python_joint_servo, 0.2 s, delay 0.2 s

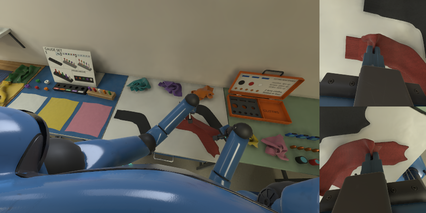R joints 21 -8 123 4 -103 36, 397 -319 911, 21 0 -98, -80 -57 -17, 3. L joints -38 25 80 -7 -95 36, 525 -92 911, 21 0 -98, 0 -100 0, 3. Torso joints 733. Base. Head 10 58. Camera 98 12 1644, 52 9 -85, 17 -98 0
right.servo_j([0.364, -0.143, 2.138, 0.078, -1.798, 0.622])
right.gripper.move(0.003)
left.servo_j([-0.657, 0.438, 1.393, -0.127, -1.663, 0.633])
left.gripper.move(0.003)
torso.move(0.733)
base.move(0.000, 0.000, 0.000)
head.move(0.174, 1.013)

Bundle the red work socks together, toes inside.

right.servo_j([0.351, -0.128, 2.020, 0.057, -1.749, 0.625])
right.gripper.move(0.000)
left.servo_j([-0.638, 0.471, 1.241, -0.084, -1.594, 0.630])
left.gripper.move(0.000)
head.move(0.176, 1.013)
